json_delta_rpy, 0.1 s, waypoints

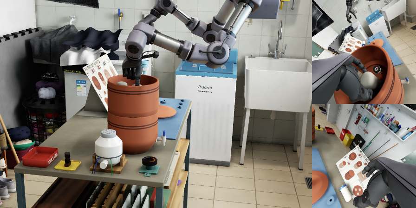R 531 -350 385, 0 0 -100, 94 35 0, 66, tips 15 6 125, 24 87 126, 5 87 126, -11 40 66, -27 38 59. L 514 347 295, 0 0 -100, -23 97 0, 30, tips 15 -15 124, 23 -76 125, 5 -45 63, -12 -43 55, -28 -40 51. Base. Camera 344 2094 754, 5 -96 -29, -100 -5 2

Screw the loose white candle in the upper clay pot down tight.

{"right": {"position": {"x": 0.0, "y": 0.5, "z": -0.1}, "rotation": {"roll": 0.0, "pitch": -0.2, "yaw": -0.1}, "grip": 0.70, "thumb": {"thumb_x": 0.0, "thumb_y": -0.5, "thumb_z": 0.0}, "index": {"index_x": 0.1, "index_y": -0.1, "index_z": 0.0}, "middle": {"middle_x": 0.0, "middle_y": 0.1, "middle_z": 0.0}, "ring": {"ring_x": -0.2, "ring_y": 0.3, "ring_z": -1.0}, "little": {"little_x": -0.3, "little_y": -0.1, "little_z": -1.1}}, "left": {"position": {"x": -0.3, "y": 1.5, "z": 8.9}, "rotation": {"roll": 0.1, "pitch": 0.0, "yaw": 27.7}, "grip": 0.34, "thumb": {"thumb_x": 0.0, "thumb_y": 2.2, "thumb_z": 0.1}, "index": {"index_x": 0.0, "index_y": -2.1, "index_z": 0.0}, "middle": {"middle_x": 0.0, "middle_y": 0.3, "middle_z": 0.5}, "ring": {"ring_x": 0.1, "ring_y": 0.0, "ring_z": -0.1}, "little": {"little_x": 0.5, "little_y": 1.1, "little_z": 1.6}}}
